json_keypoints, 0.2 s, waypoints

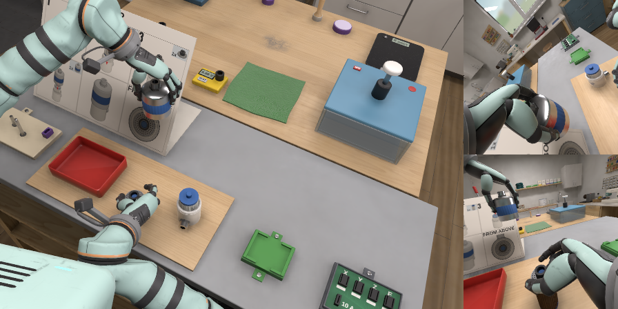R 437 164 96, 44 69 -57, 84 -54 0, 24, tips 13 16 104, 13 68 105, 5 36 62. L 600 215 207, 0 0 -100, -47 88 0, 52, tips 13 -8 105, 18 -72 106, 3 -73 106. Base. Camera 126 -155 778, 58 22 -78, 47 -88 10
{"right": {"points": [383.5, 81.0, 165.1, 418.0, 175.6, 96.2, 455.2, 151.7, 96.2], "thumb": [12.8, 15.5, 104.2], "index": [12.6, 68.2, 105.2], "middle": [5.2, 36.3, 62.1]}, "left": {"points": [599.7, 215.3, 327.0, 582.5, 247.1, 207.0, 616.7, 183.5, 206.9], "thumb": [13.3, -7.6, 104.6], "index": [18.4, -72.1, 105.7], "middle": [3.4, -72.5, 105.8]}, "base": [0.0, 0.0, 0.000]}

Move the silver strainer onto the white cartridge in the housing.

{"right": {"points": [377.0, 71.7, 166.4, 411.3, 166.0, 97.1, 447.6, 142.9, 97.0], "thumb": [12.8, 14.5, 104.9], "index": [12.4, 65.0, 105.2], "middle": [5.2, 36.4, 62.2]}, "left": {"points": [599.0, 215.4, 327.1, 585.8, 241.4, 207.2, 612.5, 189.8, 207.1], "thumb": [16.0, -41.7, 96.5], "index": [17.3, -50.2, 102.7], "middle": [4.7, -59.4, 103.5]}, "base": [-0.1, 0.2, 0.000]}
